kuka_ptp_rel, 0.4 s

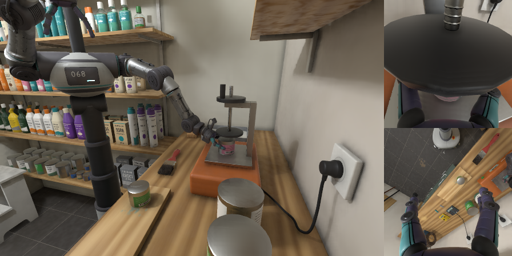R joints 134 -11 60 30 144 110 130, 358 1 1395, 0 0 -100, 0 100 0, 83, tips 0 -50 96, 8 49 97, -8 49 97. L joints 83 21 -12 58 6 43 102, 476 434 1026, 82 45 -34, 48 -88 0, 55, tips 0 37 96, 8 -29 97, -8 -29 96. Torso joints 538. Camera 950 28 1300, -83 45 -32, 48 88 -2

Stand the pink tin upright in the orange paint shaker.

R: PTP_REL {A1 -0.15, A2 -0.24, A3 -0.04, A4 -0.52, A5 -0.05, A6 0.20, A7 -0.16}
L: PTP_REL {A1 -1.10, A2 0.13, A3 0.24, A4 -1.86, A5 0.14, A6 -0.85, A7 0.01}
L: GRIP(55.9)
L: SET_thumb({thumb_x 0.0, thumb_y 22.0, thumb_z 1.5})
L: SET_index({index_x 0.0, index_y -17.6, index_z 2.9})
L: SET_middle({middle_x 0.0, middle_y -20.7, middle_z 3.8})
